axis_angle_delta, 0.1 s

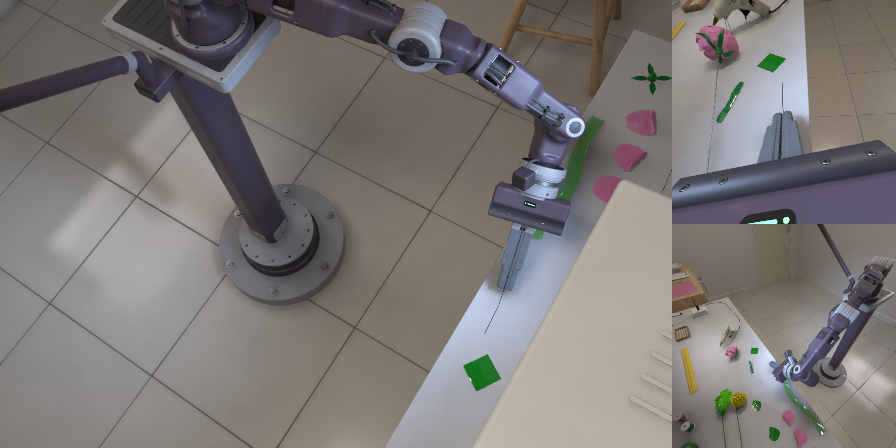R 662 -57 757, 15 -78 -61, -98 -19 0, 0. Camera 763 -446 1796, -33 29 -90, 83 55 -13

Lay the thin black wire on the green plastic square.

position: 0.0 0.0 0.1; rotation: 0.96 0.27 0.04 0.4; gripper: 0.5
